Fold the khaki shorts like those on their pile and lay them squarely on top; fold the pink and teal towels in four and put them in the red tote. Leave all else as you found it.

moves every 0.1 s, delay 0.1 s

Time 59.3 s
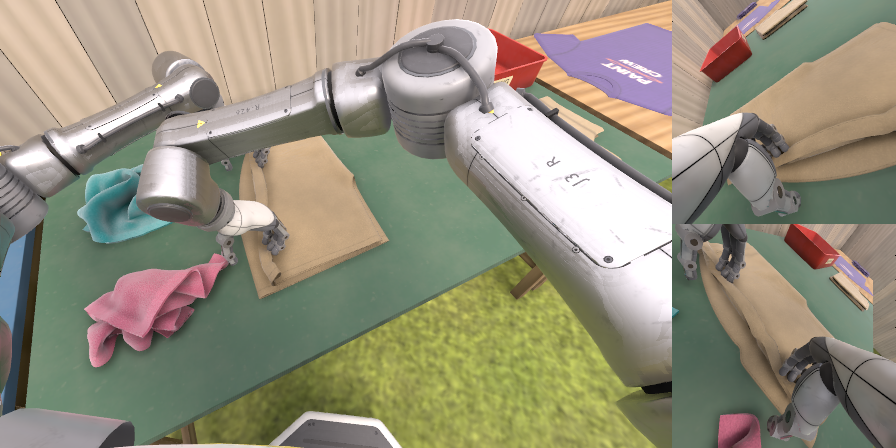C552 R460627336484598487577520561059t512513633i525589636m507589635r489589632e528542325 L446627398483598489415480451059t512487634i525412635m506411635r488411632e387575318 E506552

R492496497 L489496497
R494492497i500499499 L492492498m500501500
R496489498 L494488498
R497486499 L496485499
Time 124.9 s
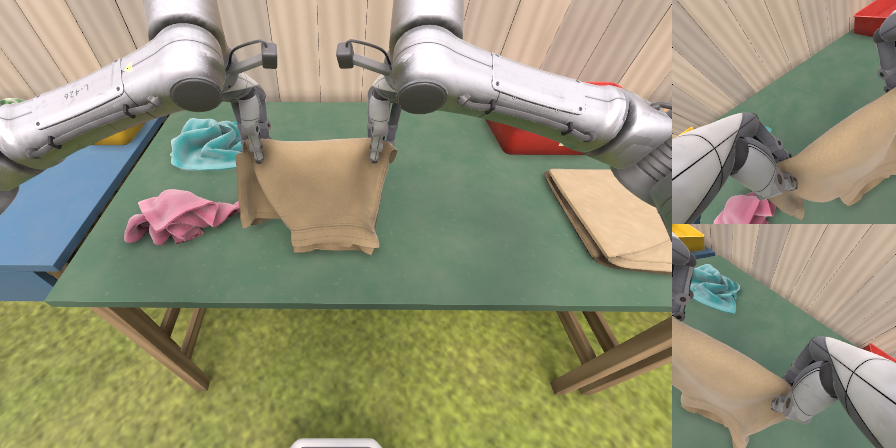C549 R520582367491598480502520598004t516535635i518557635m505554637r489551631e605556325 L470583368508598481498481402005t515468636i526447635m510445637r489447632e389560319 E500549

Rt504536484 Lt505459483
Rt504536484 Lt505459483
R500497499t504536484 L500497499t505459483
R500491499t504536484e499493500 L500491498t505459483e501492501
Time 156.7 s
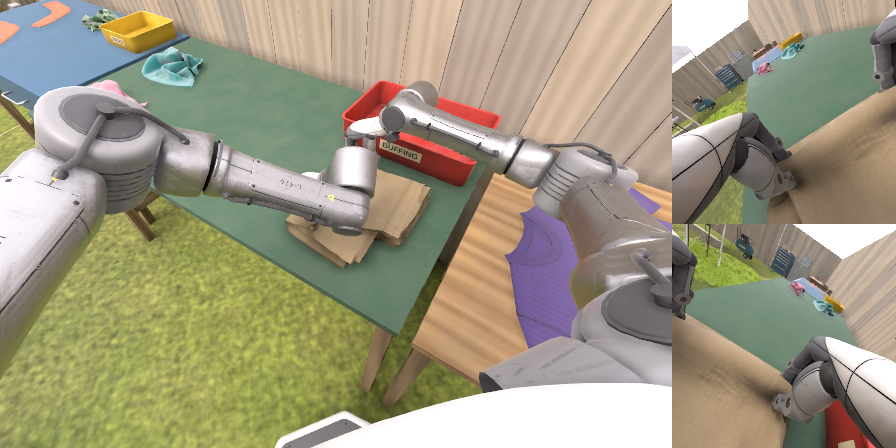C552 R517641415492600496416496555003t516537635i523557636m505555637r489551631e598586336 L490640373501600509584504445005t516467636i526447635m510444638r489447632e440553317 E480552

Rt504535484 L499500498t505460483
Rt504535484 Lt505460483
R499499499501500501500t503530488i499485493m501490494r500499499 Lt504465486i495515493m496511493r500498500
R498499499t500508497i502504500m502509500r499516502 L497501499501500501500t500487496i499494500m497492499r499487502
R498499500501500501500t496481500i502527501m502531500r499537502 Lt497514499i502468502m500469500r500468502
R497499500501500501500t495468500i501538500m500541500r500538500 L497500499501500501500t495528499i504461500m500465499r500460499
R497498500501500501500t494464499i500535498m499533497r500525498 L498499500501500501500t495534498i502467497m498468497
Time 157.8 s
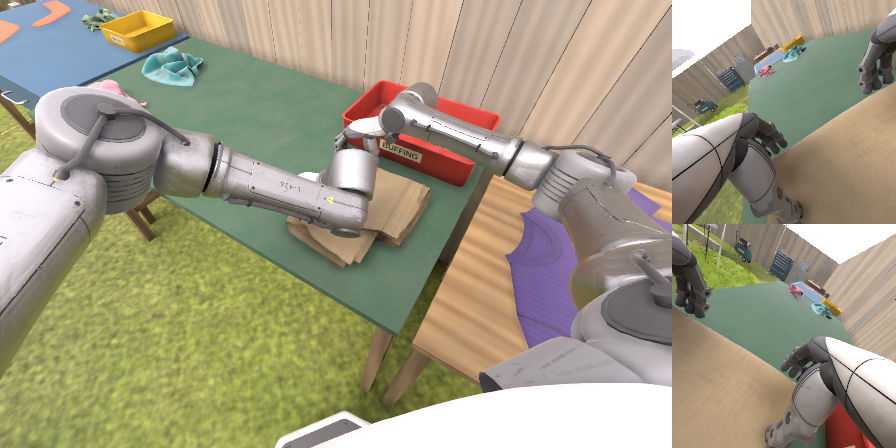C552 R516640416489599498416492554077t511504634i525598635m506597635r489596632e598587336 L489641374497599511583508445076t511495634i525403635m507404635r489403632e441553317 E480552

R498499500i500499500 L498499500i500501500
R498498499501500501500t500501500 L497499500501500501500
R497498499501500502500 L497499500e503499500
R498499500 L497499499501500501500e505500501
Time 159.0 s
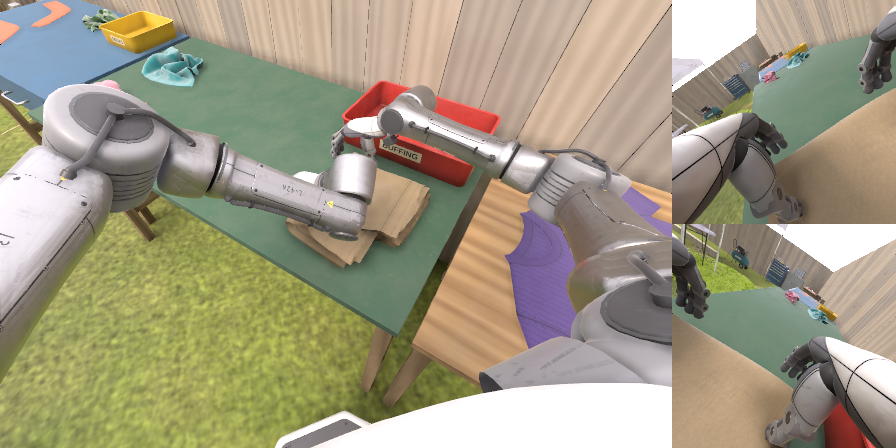C552 R513641417484599501417486554075t511505634i525597635m506596635r489597632e597589335 L486641375493599514583513446075t511495634i525404635m507403635r489403632e442552317 E480552

R497498499501500501500
L498499500501500501500t500499500
R498499499
hold
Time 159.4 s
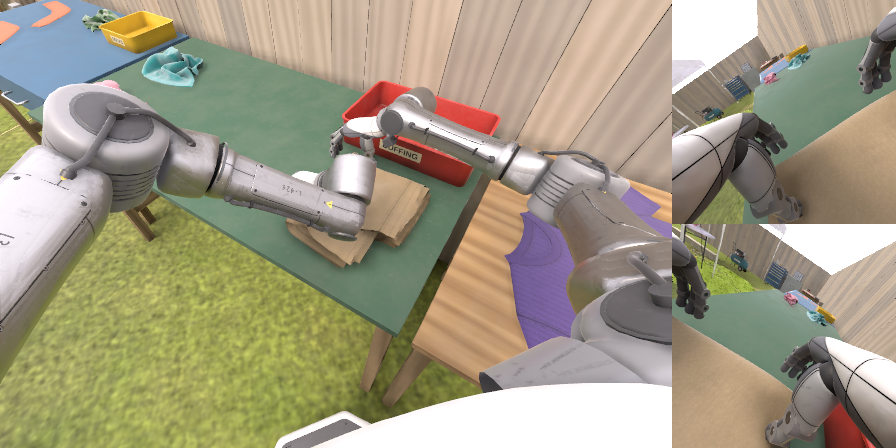C552 R513640417483599502417485554075t511505634i525597635m506596635r489597632e597589335 L486641376492599515583515446075t511495634i525404635m507403635r489403632e442552317 E480552

hold
L499499498
hold
R499496499 L499496499
R499490499 L499491499t500499501
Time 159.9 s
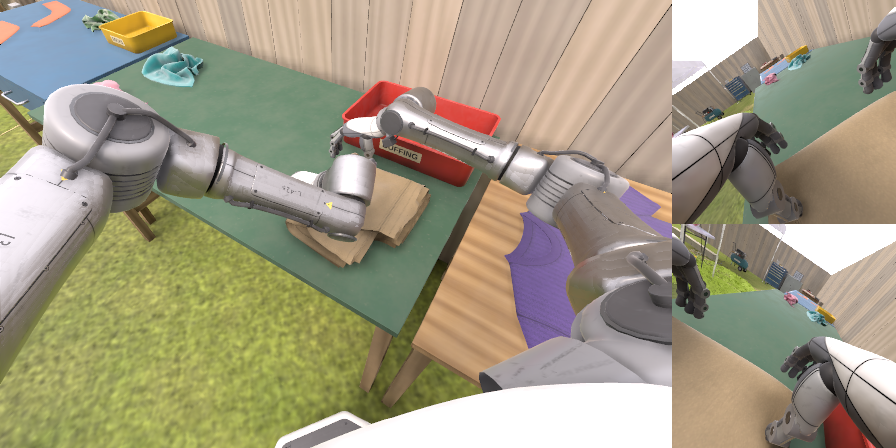C552 R513640418483599502417485554075t511505634i525597635m506596635r489597632e597589335 L486641376492599515583515446075t511495634i525404635m507403635r489403632e442552317 E480552

R499483499499500499500 L499483499499500499500
R498476500499500498500 L498475499499499498500
R497470500499501497500 L497470500498500497500
R496467500498501497500e496491506 L496469501498501497500t500500499e490479500
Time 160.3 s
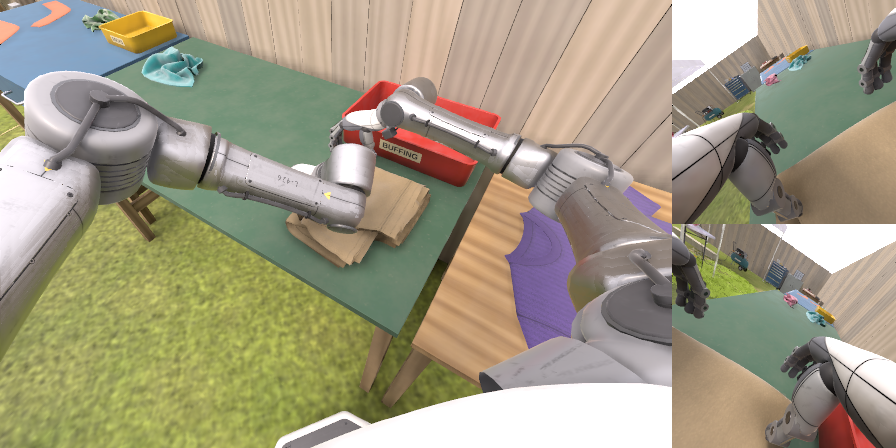C552 R512633418485599501417487554075t511505634i525597635m506596635r489597632e597585337 L485633376493599514583513446074t511494635i525404635m507403635r489403632e438546317 E480552

R496468500498502498500e496482510 L495470501498503498500e490478499
R495470500499503498500 L494473500498506499500e487480498
R495470499500504498500 L492474499498508500500t500501500e484481497
R494473496500505498500 L489476497499509500500e481482496
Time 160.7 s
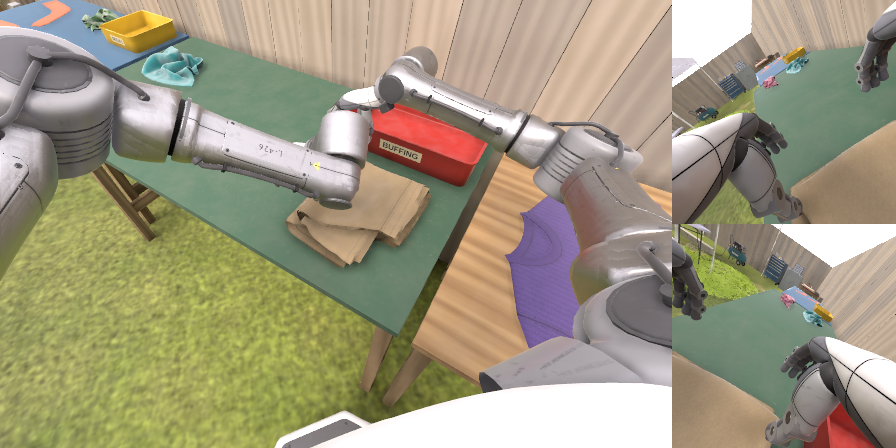C552 R511619418488599499419491558075t511505634i525597635m506596635r489597632e597578340 L483620377497599511579509439074t511494634i525404635m507403635r489403632e432537316 E480552

R493472495500505499500 L486476496499509500500e479482495
R492473493500505499500 L484477495498509500500e476482493
R491473493500505499500 L482477495498510500500e476482492
R490474492500505498500 L481478493499510500500
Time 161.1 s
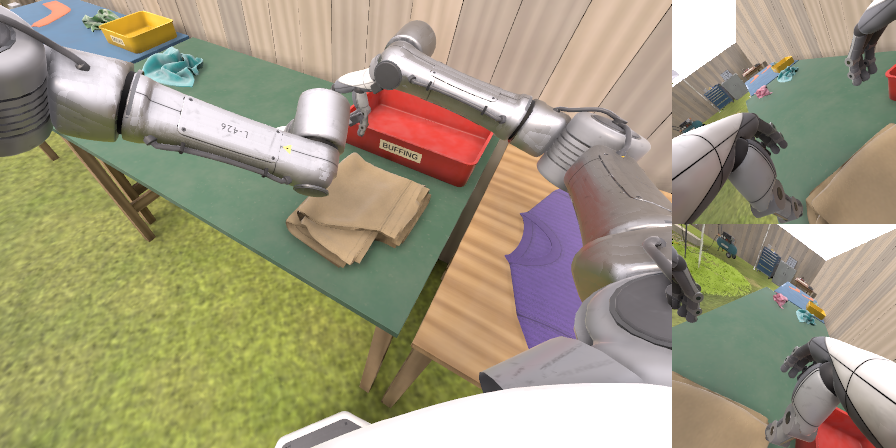C552 R508609417490599500423492564075t511505634i525597635m506596635r489597632e596573342 L478611376498600509571508430075t511495634i525404635m507403635r489403632e422528313 E480552

R489474490500505498500 L478479492499509500500
R488475488500505499500 L475479490498509500500
R487476487499505499500 L473480489498509500500
R486477486499505498500 L471481488498509500500
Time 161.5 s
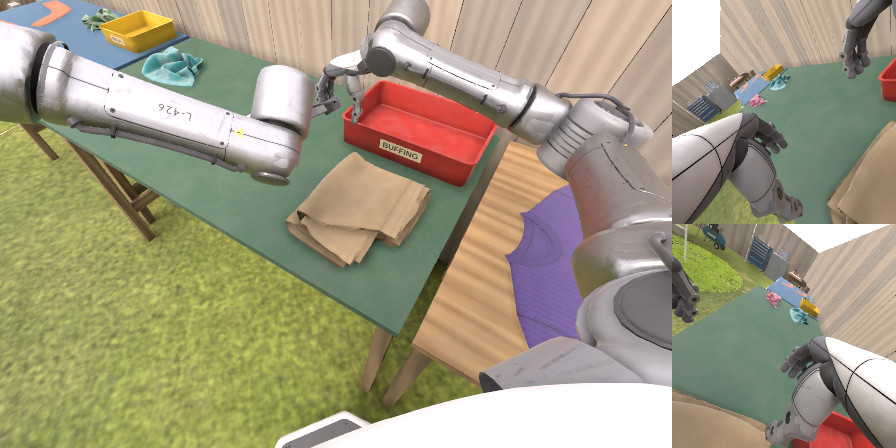C552 R504599413492600500428494569075t511505634i525597635m506596635r489597632e595569344 L468603372499600508560507421075t511495634i525404635m507403635r489403632e409521307 E480552

R485478485500504498500 L469482487498509500500e466485479
R485478484500504499500 L467483486499509500500e467485477
R484479483500505499500 L465484485499509500500
R483480482500505498500 L463485484498509500500
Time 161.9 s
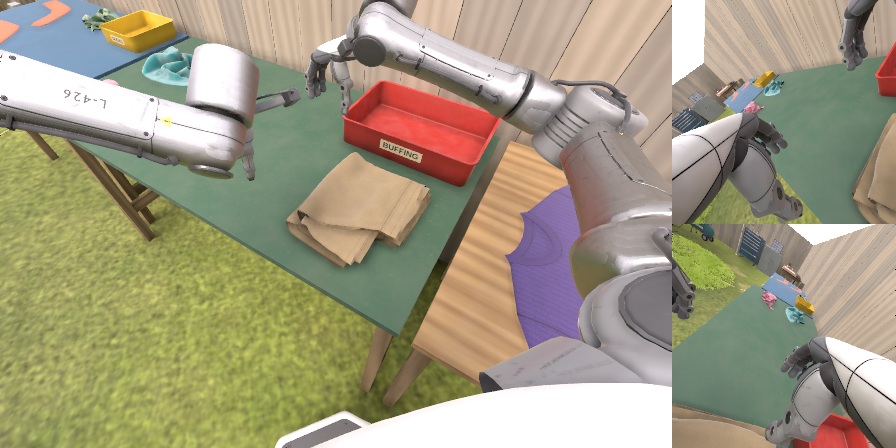C552 R498590407494600500433496574075t511505634i525597635m506596635r489597632e591566346 L455596367500600506549506413075t511495634i525404635m507403635r489403632e393514297 E480552

R481482480500505498500 L460486483498509500500
R481483479500505499500 L458487482498509500500e463492464
R481485478499505499500 L456489481498509500500e465493461
R480486477499504498500 L455490480498509500500e466495458
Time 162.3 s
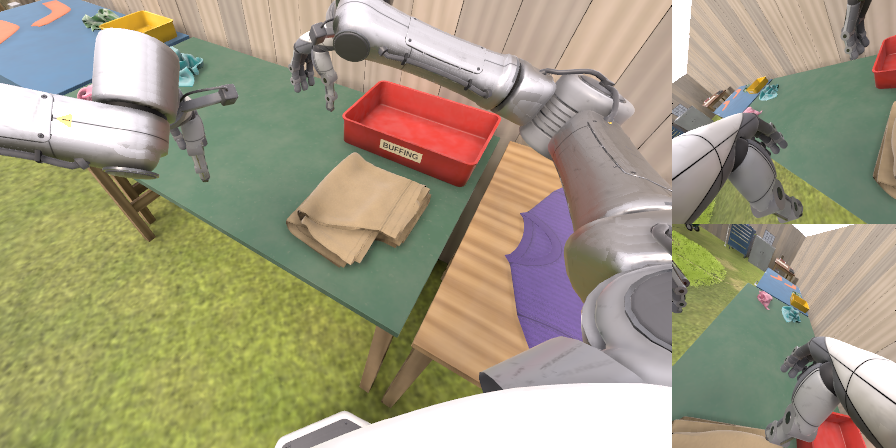C552 R491583400496600501439497579075t511505634i525597635m506596635r489597632e586563349 L439590361500600504537503407075t511495634i525404635m507403635r489403632e377511282 E480552

R479487477500505498500 L453491479499509500500e467498455
R478488476500505499500 L451492478499509500500
R479490476500505499500 L452495478498509500500
R481493477499504498500 L456496480498508500500
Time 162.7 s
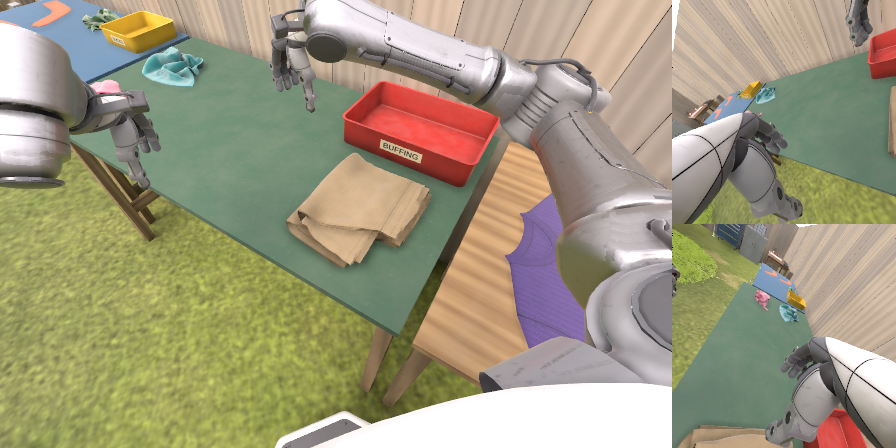C551 R481578389498600501446499584075t511505634i525597635m506596635r489597632e577561352 L416587351500600501522501402075t511495634i525404635m507403635r489403632e364511261 E480552

R484495481500503499500 L463497484499506500500
R488497485500502499500 L472498488499505500500e491499475
R494498491 L483499492
R499499496 L493499496500501501500
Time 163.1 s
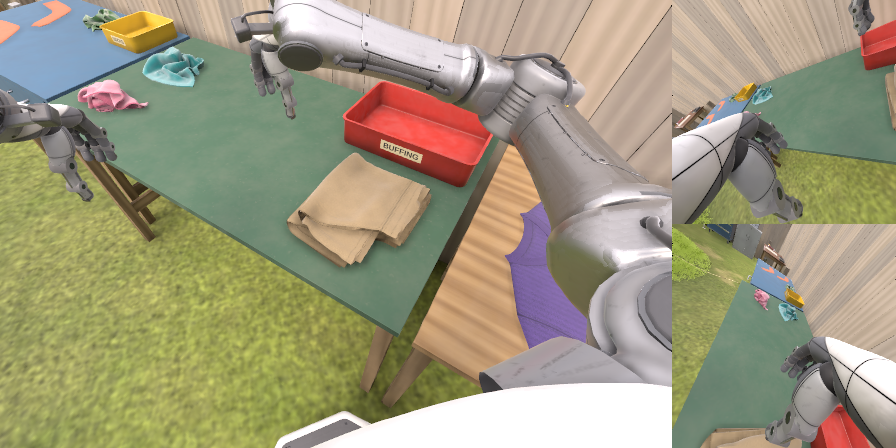C551 R475576383500600501448499586075t511505634i525597635m506596635r489597632e571560354 L404586347501600500515500401075t511495634i525404635m507403635r489403632e359511249 E480552

hold
L502499500
R501499499
hold
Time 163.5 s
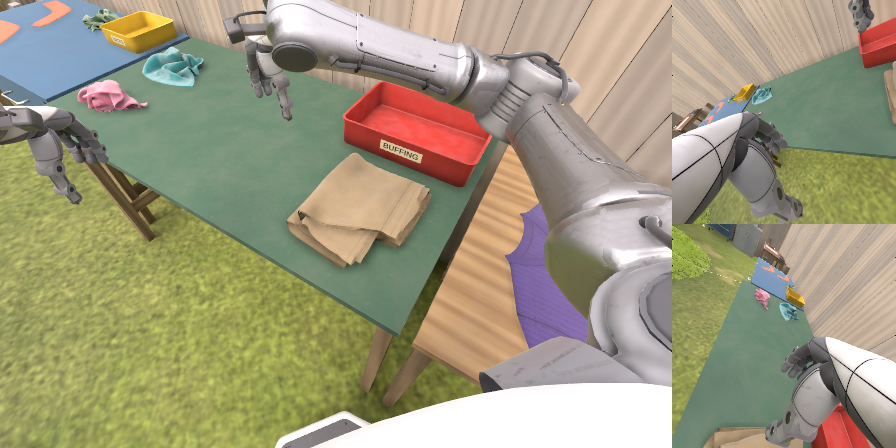C552 R475576383500600500448500586075t511505634i525597635m506596635r489597632e571560354 L403587346500600500514500401075t511495634i525404635m507403635r489403632e359511249 E480552

hold
R502499498 L502499499
hold
L502499499
hold
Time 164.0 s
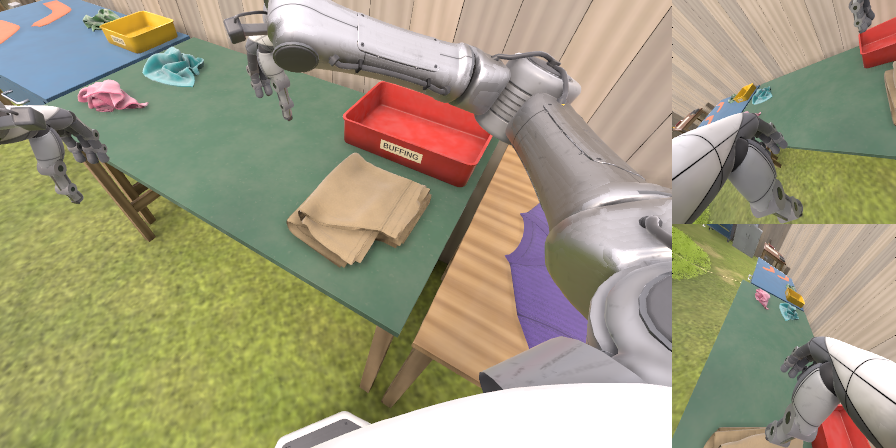C552 R475576383500600500448500586075t511505634i525597635m506596635r489597632e571560354 L403586346500600500514500401075t511495634i525404635m507403635r489403632e359511249 E480552

hold
R505500503t500502500i500497500m500499500r500499500 L509499502500499500500t500499500i500502500m500501500r500501500
R509500508500499501500t500501500i500498500m501500500r500496500 L518500506500497500500t501496500i500504500m500504500r500504500
R515502514500497501500t500509500i500494500m500497500 L529501510501495500500t500492500i500505500m500502500
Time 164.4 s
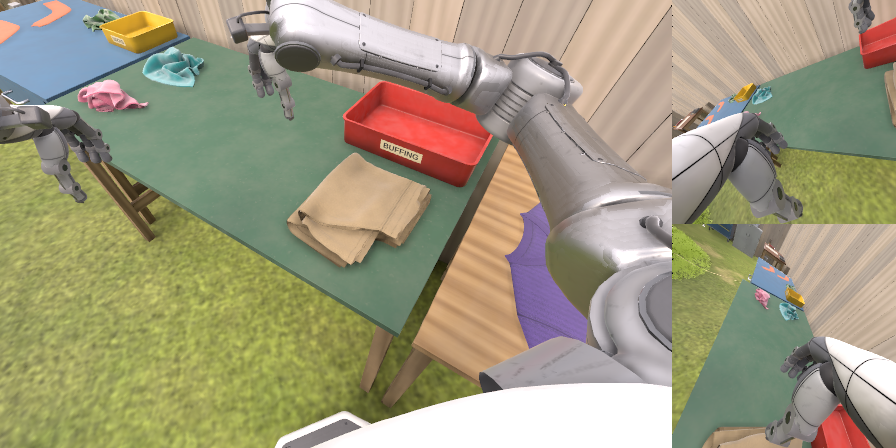C551 R478577385500600500447500585073t511506634i525595635m507596635r489594632e573561354 L408587348500600500517500402070t512493634i525406635m507406635r489405632e360511252 E480552

R519504518500496501500t500502500i500498500m500499500r500500499 L537502514501493500500t500499500i500501500r500501500e516500537
R522506520501496502500t500502500i500498500r500499500 L544505516501491500500t500499500i500501500m500501500r500501500e522500546
R524509521501495502500m500498500 L549506517502490500500m500502500e527502551
R525511522501495502500 L549508517502490500500e530505551
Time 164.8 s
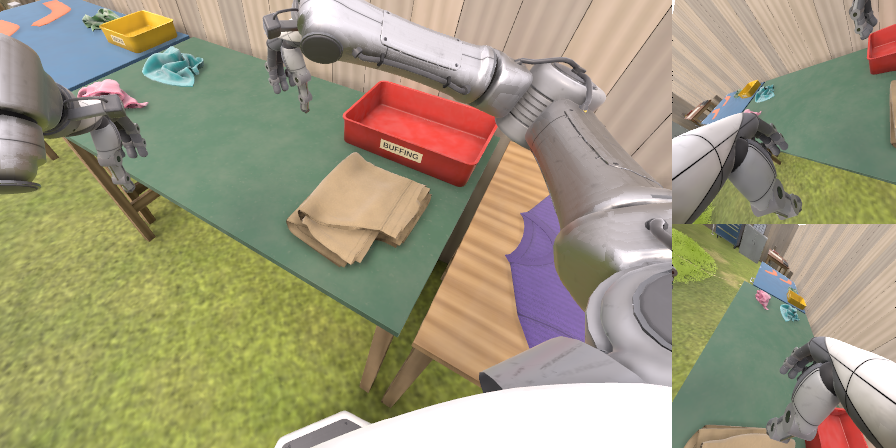C552 R485579393498600501442498582067t512510634i525592635m506595635r489593631e582562351 L424589354500600502528502404067t512491634i525408635m507407635r489407632e368511269 E480552

R524514521500495502500 L547511516502491500500e533508549
R522516519500495502500m500499500 L545513515502491500500e536510547
R521517518501495501500 L543514514502490500500e537512544
R520519516501495502500 L541516513502490500500e539514541
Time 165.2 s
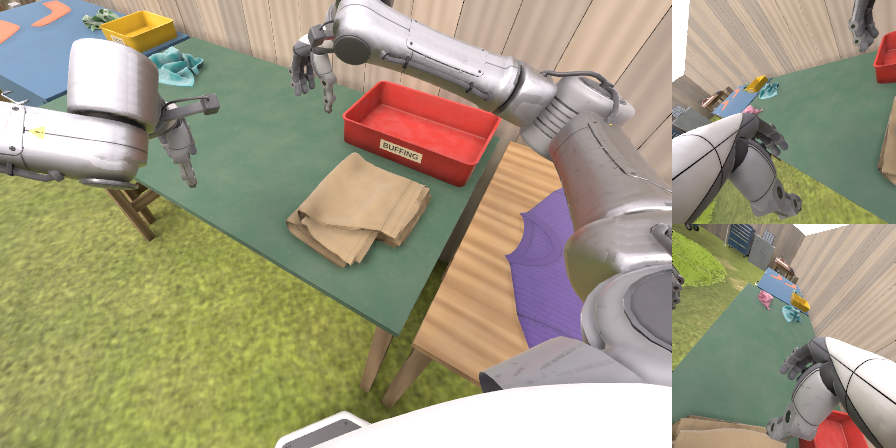C552 R494586401495600501436497577066t512510634i525592635m506593635r489593632e590566347 L443594361500600504542504409066t512490634i525408635m507408635r489407632e383514289 E480552

R519521515501495502500 L539517513502490500500e541515538
R518523514501495502500 L538519512502490500500e540517534
R518523513501495501500 L536520511502490500500e540519531
R517525512501495501500 L534521509502491500500e539521527
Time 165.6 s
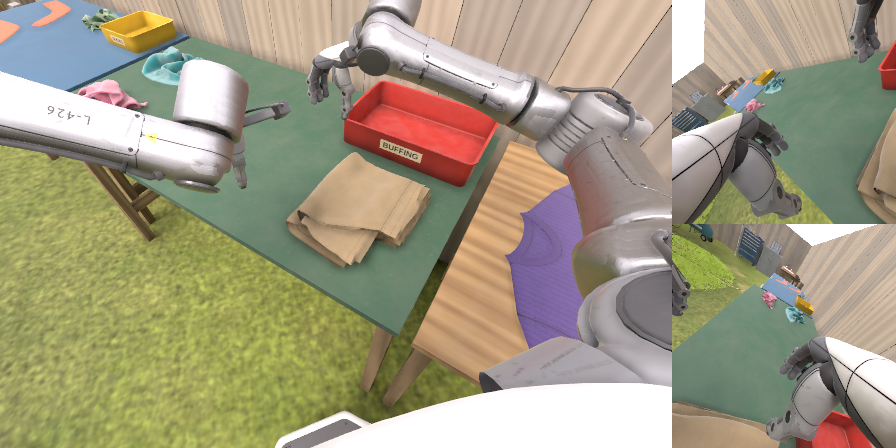C552 R503597409493600501430494571066t512510634i525592635m506593635r489593632e596570343 L461604367499600506557506418066t512490634i525408635m507408635r489407632e400520303 E480552

R515526510501495502500 L533521509502491500500e539522524
R514527509501495502500 L531522508502490500500e538523521
R514527508501495501500 L530522508503490500500e540524519
R514529507500495501500 L529524507503490500500e539525516
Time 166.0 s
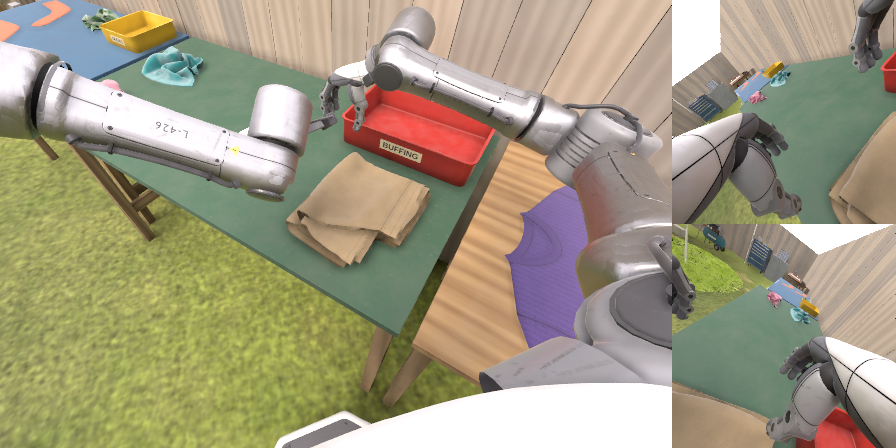C552 R509608413491600501426492566066t512510634i525592635m506593635r489593632e600574340 L473612371498600509567508426066t512490634i525408635m507408635r489407632e416529312 E480552

R513529506500495502500 L527524506502490500500e538525513
R512530504501495502500 L526524505502490500500
R512531503501495503500 L525526504503491501500
R511536502502494504500 L524530504504491502500
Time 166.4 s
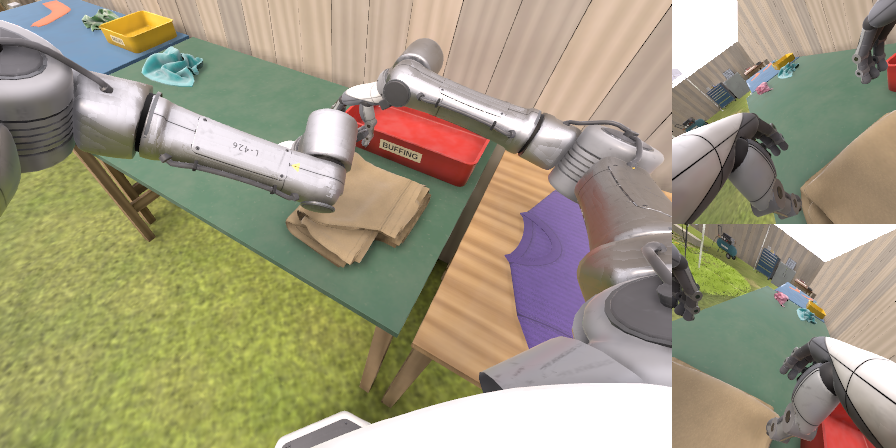C552 R514621415487599501421489560066t512510634i525592635m506593635r489593632e602579337 L484623374496599511577510437066t512490634i525408635m507408635r489407632e432540316 E480552

R511540501502494504500 L522534503505491502500
R507540499501496503500 L514533501504493502500e532531501
R503534499501498502500 L506530499502496501500e521523499
R499525498 L500524499
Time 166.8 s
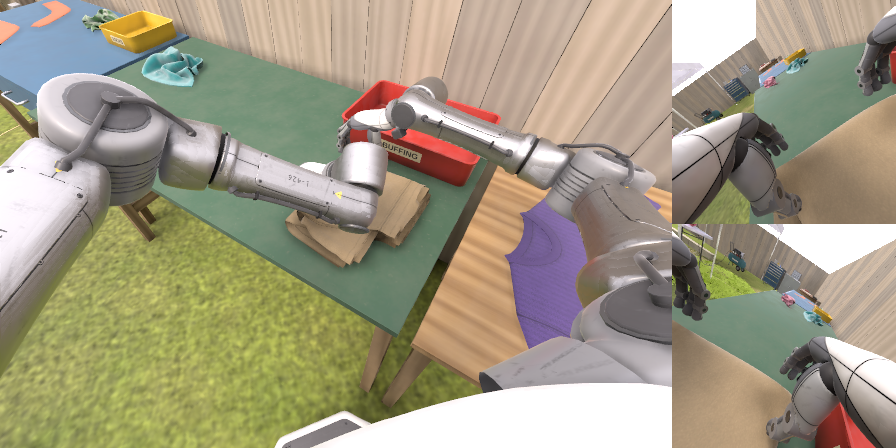C552 R517639416482598502418484555066t512510634i525592635m506593635r489593632e601587333 L490639375491599514583515446066t512490634i525408635m507408635r489407632e444552317 E480552

R499516498 L499517498501500500500
R500508498 L499509498501500500500
hold
hold
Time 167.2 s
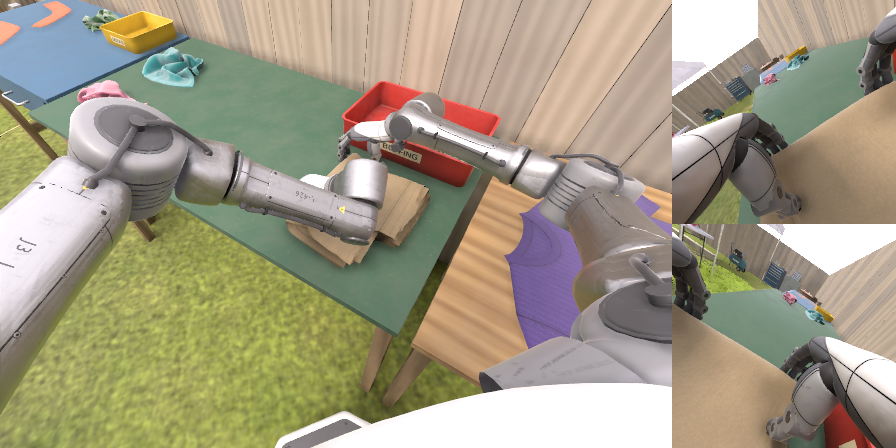C551 R517642416483598502418484555065t512511634i525592635m506593635r489593632e601589333 L491642375491598515583516446065t512490634i525408635m507408635r489407632e446556317 E480552

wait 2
R499502499
Rt500498500 Lt500502500
hold
Rt500502500i500497500m500498500r500499500 Lt500499500i500502500m500502500r500501500
R501501497501499503500t501506500i500494500m500495500r500495500 L500500498502500503500t501495500i500506500m500505500r500505500
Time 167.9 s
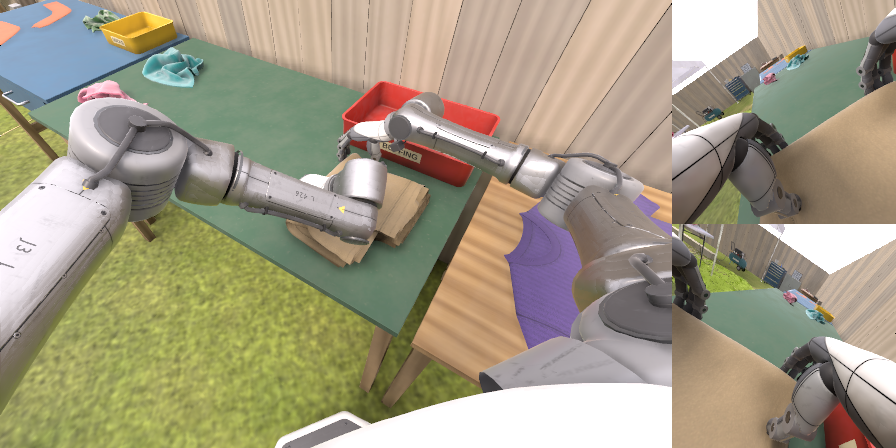C551 R517642416483598502418484555064t512510634i525590635m506592635r489592632e600589334 L491642375491598515583516446064t512490634i525409635m507409635r489407632e446556317 E480552

R503501496503499505500t501509500i500491500m500492500r500492500 L502499497503500505500t501491500i500509500m500509500r500508500e509509499
R503500496504500506500t502512500i500490500m500490500r500489500 L503499496504500506500t502488500i500510500m500510500r500511500e508513498
R503501496504500506500t502512501i500489500m500489500r500489500 L502500496504500506500t502489500i500511500m500511500r500511500e509514498
R502501496504499507500t502511500i500489500m500489500r500489500 L502500497504500506500t502490500i500511500m500511500r500511500e511514498
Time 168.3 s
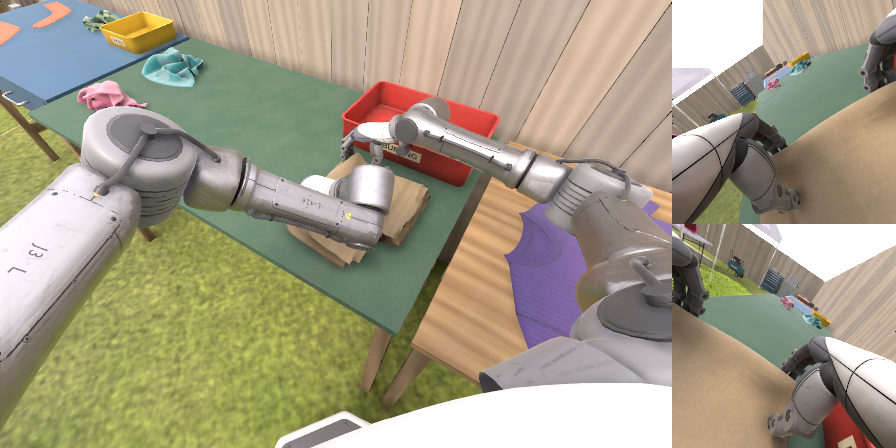C551 R518642416476597506419477553046t513518634i525580635m506581635r489581632e603591331 L491642374485597520581524447045t513481634i525420635m507419636r489418632e448559316 E480552

R502501496504499507500t502510500i500496500m500495500r500494500 L502500497504500507500t501491500i500505500m500505500r500505500
R502502496504500507500t501503500i500495500m500495500r500495500 L503500497504500507500t501493500i500505500m500505500r500505500e510514496
R502501496504500506500t500503500m500497500 L503499496504500506500t500491499i500507499m500504499r500506500
R502501496504500506500t501503500 L502500496504500506500t501480494i499515496m500509497r500508500e508514496
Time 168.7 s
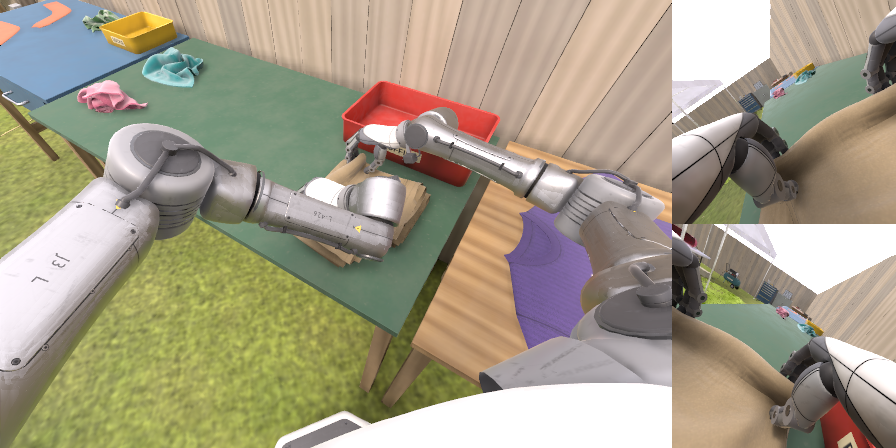C551 R520641415467594512421466551031t514526634i525573635m506573635r489573632e607593327 L493641373476594525579534449025t515470634i525429635m507428635r489428632e452564315 E480552

R502502496503500506500t501504500 L502500497504500506500t502473490i498518494m500511496r500508500e510514496
R502502496503500507500t500505499i500496499m500498499r500497500 L503500497504500506500t501483494i499512497m500508498r500506500
R502502495504500507500t501515496i499490497m500494498r500494500 L503499497504500506500t499495499i500505499m500504500r500505500e509513495
R502501495504500506500t502522493i498486496m500492497r500493500 L503500496504500506500t498501501i500502500m500502500
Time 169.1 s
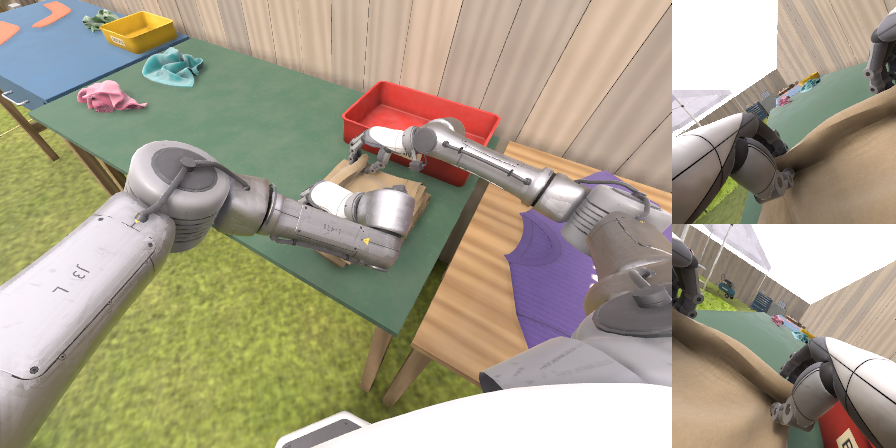C552 R521641414460590516424457549022t516532633i525570635m506571635r489571632e609595323 L494641373469590530576543450007t517459630i524437634m507434634r489435632e456569314 E480552

R502501496503500506500t501516495i499490497m500494498 L502500496503500505500t498502501i500502500m500502500r500504499e510513496
R501499497502500504500t500507498i499495499m500496499r500496499 L502500497502500503500t498503502i500501501m500502501e508508497
Rt499500501i500498500m500498500 Lt499504502i500500501m500501501e504505498
Rt498497502i500499501m500499501r500497499 Lt499504501r500503500
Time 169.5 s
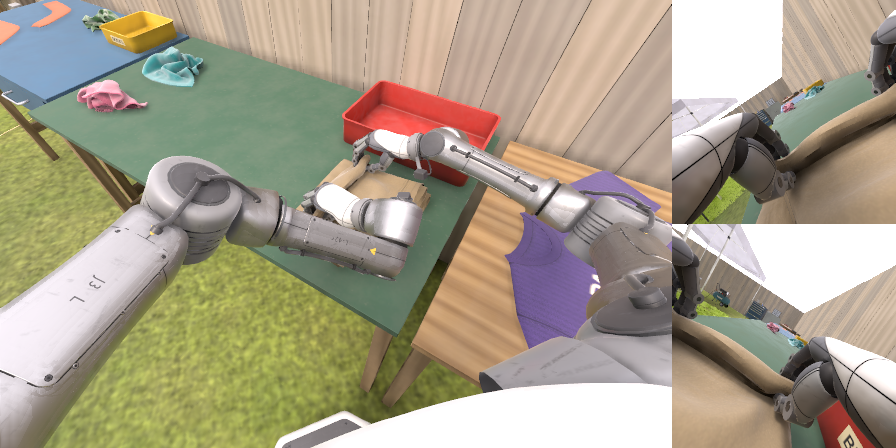C552 R521642413455587519427452548011t517539631i524565634m506567634r489566631e610598320 L495641372464587533573548452012t516464633i525436635m507435635r489438631e458572312 E480552

Rt498496502r500497500 Lt499502501i500501500m500502500r500504500
Rt499496501i500499500r500496500 Lt499502501
Rt499497501i500499500m500498500r500496500 Lt499502501
Rt499497501
Rt499497501m500499500 Lr500502500
Rt499497501i500499500
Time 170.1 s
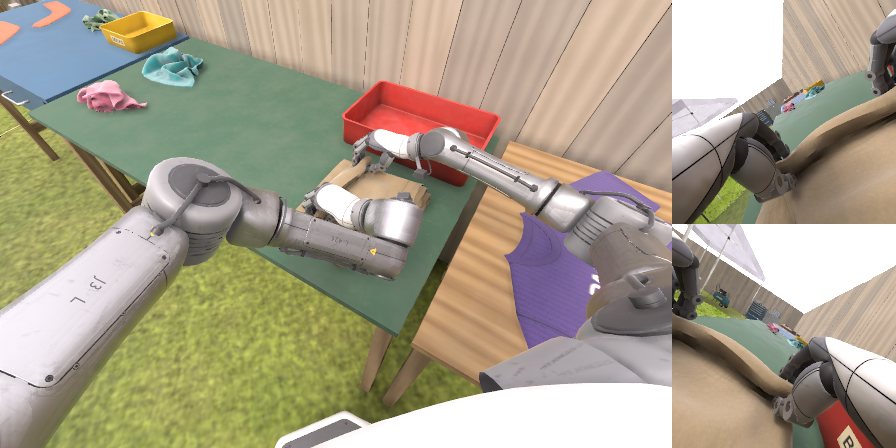C552 R521642413455587519427452548014t516536633i524566635m506567635r489563632e610598320 L495641372464587533573548452013t516465634i525436635m507436635r489440632e458572312 E480552

R499500499499500497500t499496501i501500500r500500499 L499500499499500498500i500500501m499500500r500500499
R498500500497500494500t499494501i501504500m500504500r500505500e497489511 L498500499497500494500t499505500i500495500m500495500r500493500e489504500
R497500500495500491500t498491501i500508500m500507500r500509500 L497500500495500491500t499508500i500491500m500490500r500486500
R497500500494501490500i500508500m500508500r500509500 L496501500494500490500t499508501i500490500m500490500r500489499
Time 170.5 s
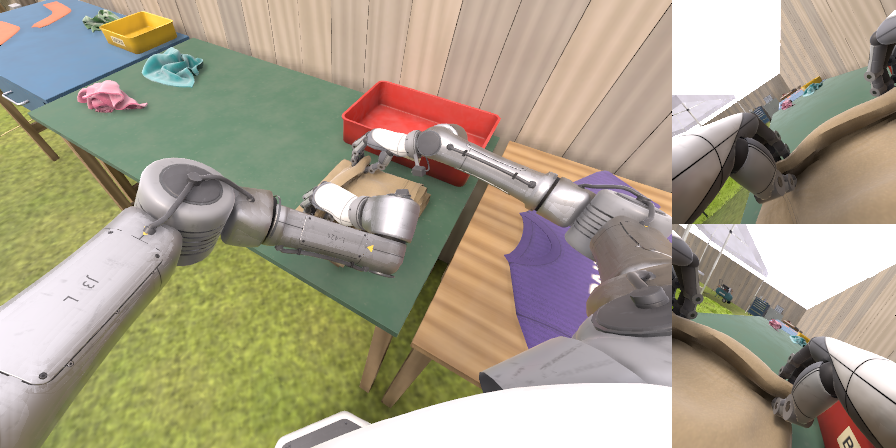C552 R521642414463592514423461550022t516533633i525572635m506572635r489569632e610594324 L494642373472592528577539450023t516468633i525430635m507429635r489431632e454572313 E480552

R497500500494501490500t498490501i500506500r500509499 L496500501494500490500t499508501i500491500m500492500r500490499
R498500500494500490500t498490501i500503500 L497501500493501490500t499508501i500496500
R498500500494500490500t498489501i500501500r500503500 L497501500494501490500t499508501i500499500
R497501500494500490500t498490501 L497501500494500490500t499508501i500501500m500501500
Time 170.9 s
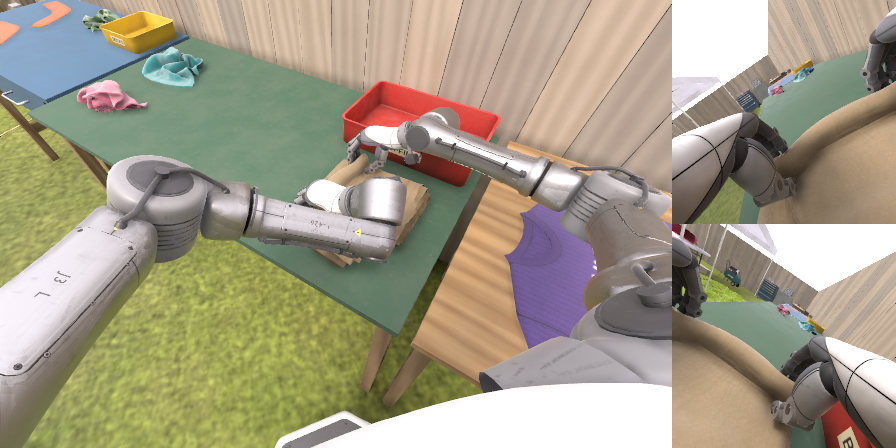C552 R521642414475597507419475553030t515529633i525576635m507576635r489576631e607589329 L494642373484597520581525447032t515472634i525423635m507423636r489424631e446571314 E480552

R497501501494500490500t498490501i500499500 L497501500494500490500t499507501
R497501501494500490500t498491502 L497502500494500490500t499507501m500502500
R498501500495500492500t499499501m500499500r500497500 L497501500495500493500
Rt500507499i499497499m500498499r500495500 Li500501500
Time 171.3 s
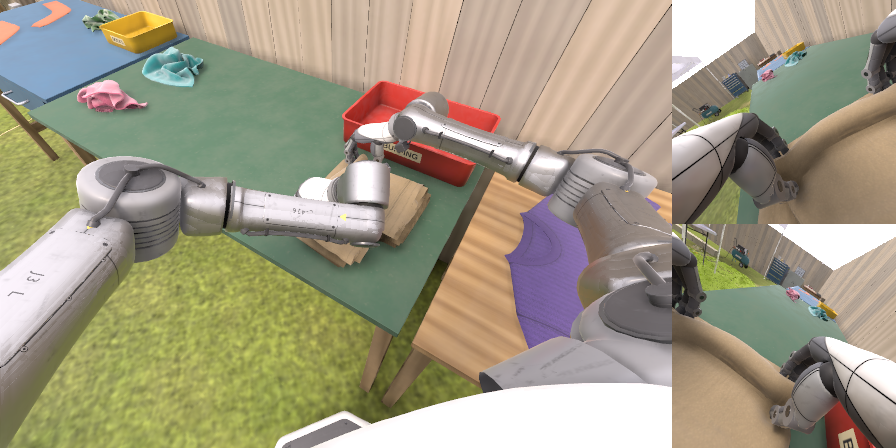C552 R520642414488599498417491555035t514525634i525576635m506575635r489576631e602586334 L493643373497599512583509445035t514475634i525424635m507424636r489424631e440571314 E480552

Rt501512497i499494499m500497499r500495500 L500501499499500499500
Rt501509498i500496499 Lt500503500m500501499
Rt500504499i500498500m500499500r500498500
Rt499499501r500498500 Lt500502500
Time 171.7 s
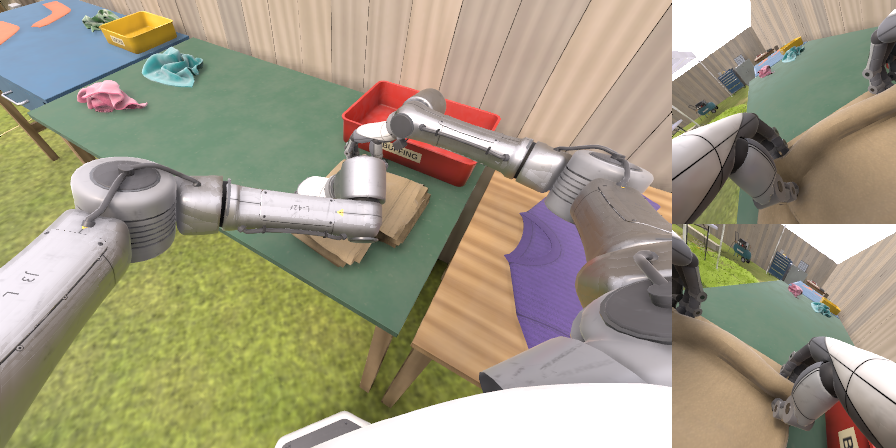C552 R520643414489599498417492555023t516533632i525573635m507573634r489571631e602586334 L493643373498599511583508445035t514476634i525425635m507425635r489424631e440572313 E480552

R498499499500500499500t499497501i500501500m500501501r500499500 Lt499505500i500497500m500497500r500497500
R497500499t498492501i500506500m500506501r500506500 L498500499500500499500t499509500i500492500m500493500r500494500
R496500500499500499500t497484501i500513501m500513501r500512500 L497501500t498513500i500487500m500488501r500491500
R496500500499500499500t497481501i500516501m500516501r500517500 L496501500499500498500t497517499i500484499m500485500r500489500
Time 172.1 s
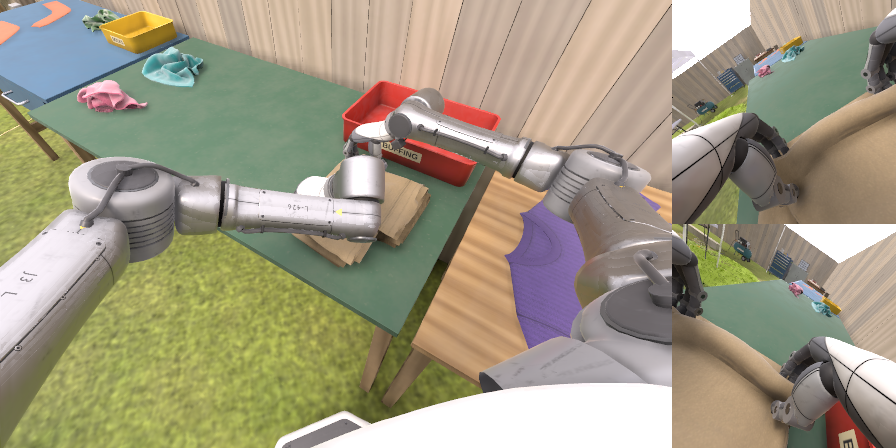C552 R519643414490599497417493555035t515528633i525579635m507579635r489576632e601586335 L493643373499599511583507445047t513481634i525417636m507418635r489418631e439572313 E480552

R497500500499500498500t497481500m500512500r500515500 L497501500t497517499i500490500r500491500
R497500500t497485500 L497501500499500499500t498515499i500497500m500496500
R497501501499500498500t498487500 L498501500499500499500
R498501501t498490500 L497501500499500498500i500502500m500502500
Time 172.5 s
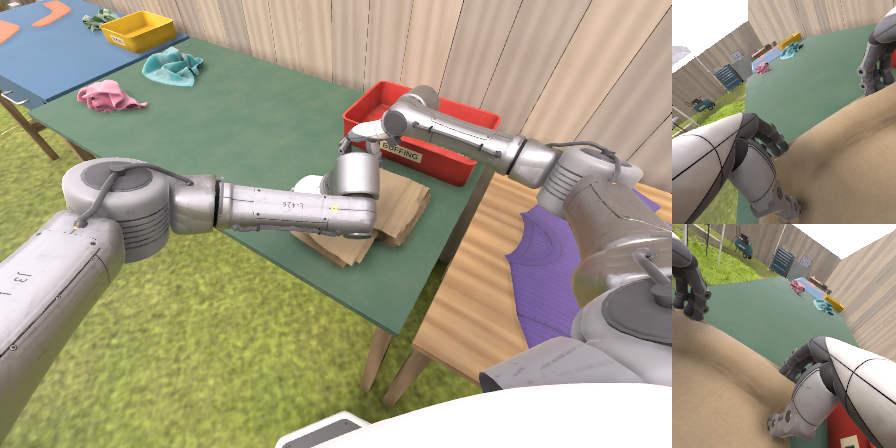C552 R518643415493600495417497555064t512510634i525590636m507591635r489591632e598585336 L492643374501600508583503445070t511495633i525409635m507408635r489409631e437572313 E480552

R497501500499500499500 L497500501t500503500m500501500
R497501500499499499500 L497500501500500499500t500501500
R497501500500499498500 L497500500499500499500t500499500
R497500500500500498500t500498499 L496501500499500498500t500497500
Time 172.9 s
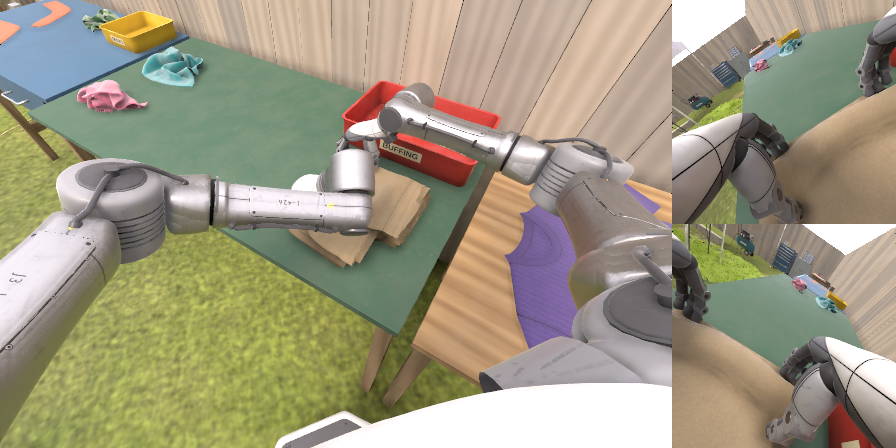C552 R517643416495600494416499554068t511506634i525590636m507591635r489591632e596585338 L491643375503600507584501445071t511497633i525409635m507409635r489409631e436572313 E480552

R497500500t500500499 L496500501t501495500
Rt500501500 Lt501494501
R499500500500500500500t500503501 Lt501494501
R500499499t501504501 Lt501494501
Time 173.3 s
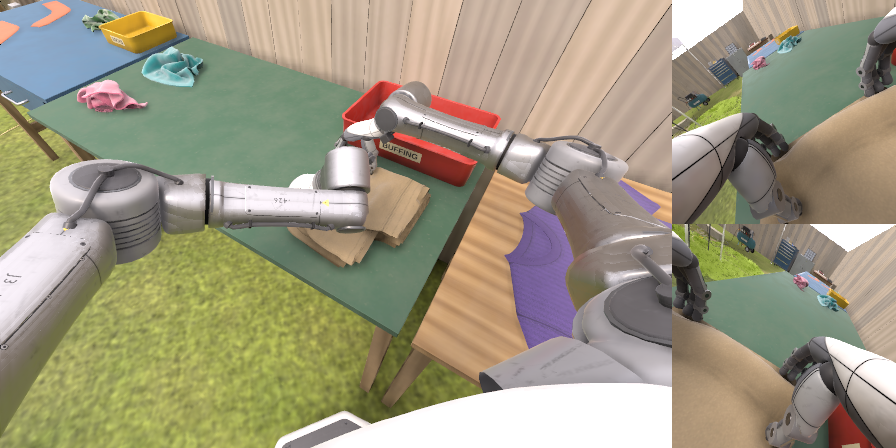C552 R516643416496600493416500555069t511505634i525590636m507591635r489591632e595585339 L490643375505600507583500445067t512493634i525409635m507409635r489409631e434572313 E480552

Rt501506501 Lt501494500
Rt501506500 L499500499t501494500
Rt500501500i500505500m500505500r500505500 Lt500499500i500496500m500496500r500496500
R498500500t499496500i500509500m500508500r500509500 L498500500t499504500i500493500m500493500r500492500
R497500501t499494500m500508500 L497500501500500500500t499507500i500492500m500492500r500491500
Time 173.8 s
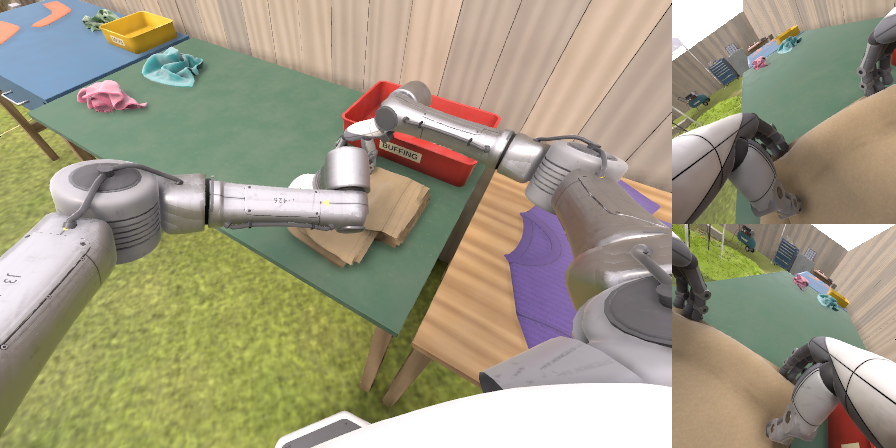C552 R517643416496600493416501555069t512508634i525593636m507593635r489593632e594585339 L490643375505600507583500445067t512491634i525407635m507407635r489407631e434572313 E480552

R496500501500500500500t499494500 L496501501t499507500
R497500501t499495500r500502500 L496501500500499499500t499506500
R498500500500500500500 L497500500i500499500e501498501
R498500500 L497500500500500500500
